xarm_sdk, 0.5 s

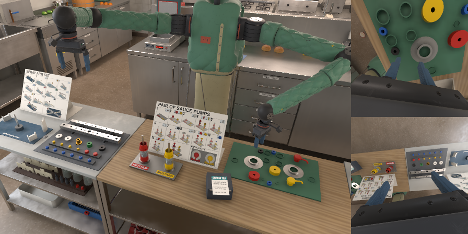R 863 -516 585, 0 0 -100, 0 -100 0, 110. L 582 347 103, 1 0 -100, 83 -56 1, 46. Base. Camera 1820 171 1044, -81 -20 -55, -24 97 0
right.set_servo_cartesian([862.9, -516.1, 584.9, 180.0, 0.1, 0.0])
right.set_gripper_position(850)
left.set_servo_cartesian([582.0, 346.7, 102.6, 179.6, -0.1, 55.9])
left.set_gripper_position(356)
base.move(0.0, 0.0, 0.0)

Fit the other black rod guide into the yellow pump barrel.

right.set_servo_cartesian([863.4, -515.5, 584.5, 180.0, 0.1, 0.0])
left.set_servo_cartesian([534.8, 372.6, 49.8, 180.0, -0.3, 59.9])
base.move(0.0, -0.1, 0.0)
